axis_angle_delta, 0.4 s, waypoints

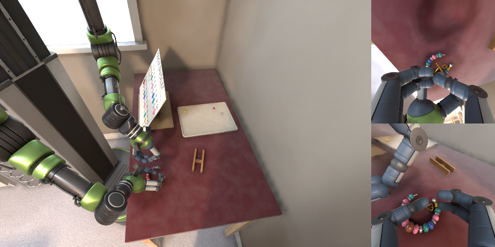R 436 -60 42, 52 71 -48, 86 -44 27, 15, tips 0 -17 129, 12 16 131, -12 15 130. L 378 -33 71, 22 -19 -96, 97 12 20, 0, tips 0 8 129, 12 -8 131, -12 -5 130. Base. Camera 625 -303 732, -20 61 -77, 94 35 2

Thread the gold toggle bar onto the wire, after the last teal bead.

right position: 1.0 1.0 -0.5; rotation: -0.76 0.18 0.63 20.0; gripper: 1.5; thumb: 0.0 0.0 0.0; index: 0.0 0.0 0.0; middle: 0.0 0.0 0.0
left position: 0.0 0.0 0.0; thumb: 0.0 -0.2 -0.1; index: 0.0 0.2 -0.1; middle: 0.0 -0.1 -0.1
base: 0.0 0.0 0.0
